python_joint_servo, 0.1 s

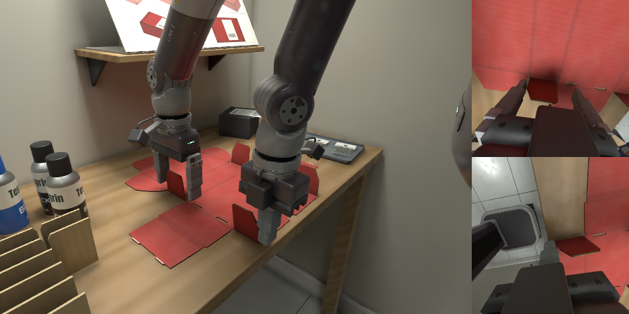R joints -49 55 25 81 -8 18 -34, 344 121 32, 4 -1 -100, 100 1 4, 0. L joints -7 71 13 56 0 40 -83, 571 127 40, 0 0 -100, -100 -1 0, 92. Torso joints 753. Base. Camera 129 446 347, 60 -68 -41, -75 -67 2
right.servo_j([-0.853, 0.960, 0.435, 1.420, -0.137, 0.306, -0.595])
right.gripper.move(0.000)
left.servo_j([-0.123, 1.237, 0.228, 0.980, 0.000, 0.693, -1.442])
left.gripper.move(0.092)
torso.move(0.753)
base.move(0.000, 0.000, 0.000)

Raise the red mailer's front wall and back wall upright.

right.servo_j([-0.836, 0.955, 0.419, 1.412, -0.125, 0.330, -0.625])
left.servo_j([-0.126, 1.165, 0.267, 1.059, 0.000, 0.646, -1.438])
